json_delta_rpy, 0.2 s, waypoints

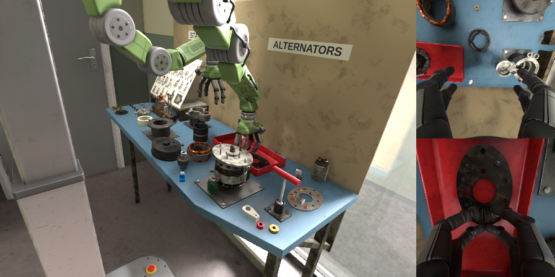R 558 18 22, 0 -9 -100, -100 3 -1, 20, tips 18 -19 146, 18 17 146, -18 7 143, -18 -8 143. L 553 278 193, 0 0 -100, 0 100 0, 113, tips 18 65 147, 18 -64 147, -18 -65 147, -18 65 147. Base. Camera -97 -591 500, 54 72 -43, 81 -58 4

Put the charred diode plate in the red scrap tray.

{"right": {"position": {"x": 0.3, "y": 0.3, "z": 0.1}, "rotation": {"roll": 0.1, "pitch": 0.0, "yaw": 0.0}, "grip": 0.18, "thumb": {"thumb_x": 0.0, "thumb_y": -0.8, "thumb_z": 0.0}, "index": {"index_x": 0.0, "index_y": 2.1, "index_z": 0.0}, "middle": {"middle_x": 0.0, "middle_y": 0.8, "middle_z": -0.1}, "ring": {"ring_x": 0.0, "ring_y": -0.9, "ring_z": 0.0}}, "left": {"position": {"x": 0.1, "y": -0.1, "z": 0.0}, "rotation": {"roll": 0.1, "pitch": 0.0, "yaw": 0.0}, "thumb": {"thumb_x": 0.0, "thumb_y": -0.7, "thumb_z": 0.2}, "index": {"index_x": 0.0, "index_y": -1.0, "index_z": 0.1}, "middle": {"middle_x": 0.0, "middle_y": -0.4, "middle_z": -0.1}, "ring": {"ring_x": 0.0, "ring_y": 0.4, "ring_z": -0.1}}}
